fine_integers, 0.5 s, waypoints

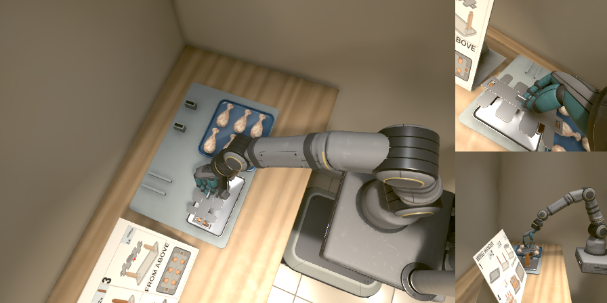R 512 140 131, -16 33 -93, 98 -6 -19, 2, tips 13 33 104, 18 47 105, 3 47 105. Base. Camera 329 283 964, 20 -30 -93, -93 -37 -8
51218,14008,13055,-20471,-18707,-1500,169,1251,3262,10448,1831,4655,10489,294,4727,10540,0,0,0

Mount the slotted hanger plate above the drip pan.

50662,14041,12221,-20598,-19152,-2142,0,1371,4345,10080,1761,3997,10227,344,4382,10409,-21,-2,2
